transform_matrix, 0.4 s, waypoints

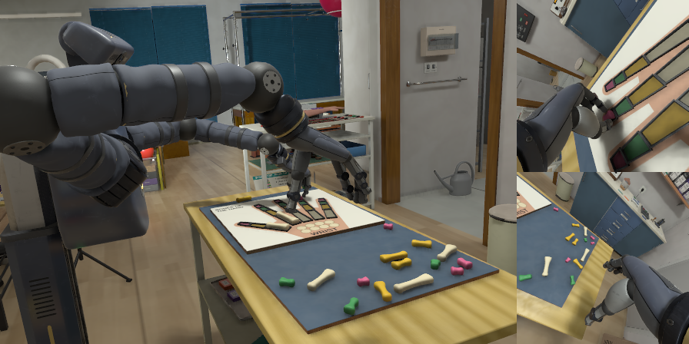R 398 -433 251, 0 0 -100, 100 0 0, 96, tips 15 -12 123, 21 106 124, 4 106 125, -13 107 122, -28 104 102. L 668 254 44, 3 20 -98, -99 15 0, 8, tips 16 -30 124, 16 -62 125, 7 -45 63, -10 -43 56, -22 -42 51. Base. Camera 86 -1029 463, 31 92 -23, 94 -34 -8
right matrix: 0.000 1.000 0.000 0.398 1.000 0.000 0.001 -0.433 0.001 0.000 -1.000 0.251; gripper: 0.096; thumb: 0.015 -0.012 0.123; index: 0.021 0.106 0.124; middle: 0.004 0.106 0.125; ring: -0.013 0.107 0.122; little: -0.028 0.104 0.102
left matrix: -0.150 -0.988 0.029 0.668 -0.968 0.153 0.198 0.254 -0.200 0.002 -0.980 0.044; gripper: 0.008; thumb: 0.016 -0.030 0.124; index: 0.016 -0.062 0.125; middle: 0.007 -0.045 0.063; ring: -0.010 -0.043 0.056; little: -0.022 -0.042 0.051
base: 0.000 0.000 0.000

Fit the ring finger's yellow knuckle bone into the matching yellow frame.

right matrix: 0.000 1.000 0.000 0.398 1.000 0.000 0.000 -0.434 0.000 0.000 -1.000 0.251
left matrix: -0.183 -0.982 0.037 0.663 -0.965 0.187 0.185 0.259 -0.189 -0.002 -0.982 0.067; gripper: 0.019; thumb: 0.015 -0.023 0.124; index: 0.015 -0.071 0.125; middle: 0.007 -0.044 0.071; ring: -0.010 -0.041 0.061; little: -0.022 -0.039 0.055
